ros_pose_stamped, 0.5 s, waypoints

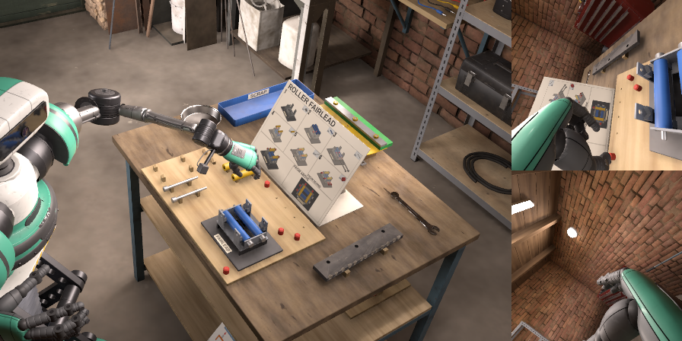R 317 -368 574, 64 76 12, 75 -65 11, 96, tips 15 -12 123, 21 106 124, 4 106 125, -13 107 122, -28 104 102. L 554 446 155, 16 36 -92, -98 16 -11, 21, tips 15 -21 124, 15 -71 125, 6 -43 74, -10 -40 66, -21 -39 59. Base. Camera 645 -966 1417, -4 75 -66, 99 12 8
right_pose: {position: {x: 0.3169, y: -0.3676, z: 0.5744}, orientation: {x: -0.584, y: -0.313, z: -0.696, w: 0.276}}
right_gripper: {position: 0.0960}
right_thumb: {thumb_x: 0.0149, thumb_y: -0.0120, thumb_z: 0.1231}
right_index: {index_x: 0.0211, index_y: 0.1056, index_z: 0.1242}
right_middle: {middle_x: 0.0039, middle_y: 0.1063, middle_z: 0.1253}
right_ring: {ring_x: -0.0125, ring_y: 0.1067, ring_z: 0.1216}
right_little: {little_x: -0.0282, little_y: 0.1044, little_z: 0.1022}
left_pose: {position: {x: 0.5538, y: 0.4464, z: 0.1555}, orientation: {x: -0.644, y: 0.737, z: 0.085, w: 0.184}}
left_gripper: {position: 0.0212}
left_thumb: {thumb_x: 0.0149, thumb_y: -0.0211, thumb_z: 0.1239}
left_index: {index_x: 0.0154, index_y: -0.0712, index_z: 0.1251}
left_middle: {middle_x: 0.0062, middle_y: -0.0434, middle_z: 0.0740}
left_ring: {ring_x: -0.0097, ring_y: -0.0402, ring_z: 0.0659}
left_little: {little_x: -0.0212, little_y: -0.0388, little_z: 0.0595}
base: {forward: 0.0000, left: 0.0000, turn_left: 0.000}

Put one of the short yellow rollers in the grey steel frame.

right_pose: {position: {x: 0.3169, y: -0.3677, z: 0.5744}, orientation: {x: -0.584, y: -0.313, z: -0.696, w: 0.276}}
left_pose: {position: {x: 0.5321, y: 0.5659, z: 0.1228}, orientation: {x: -0.418, y: 0.855, z: 0.029, w: 0.305}}
left_gripper: {position: 0.0231}
left_thumb: {thumb_x: 0.0149, thumb_y: -0.0204, thumb_z: 0.1249}
left_index: {index_x: 0.0154, index_y: -0.0737, index_z: 0.1251}
left_middle: {middle_x: 0.0062, middle_y: -0.0435, middle_z: 0.0748}
left_ring: {ring_x: -0.0096, ring_y: -0.0406, ring_z: 0.0659}
left_little: {little_x: -0.0210, little_y: -0.0386, little_z: 0.0596}
base: {forward: -0.0001, left: -0.0001, turn_left: 0.000}
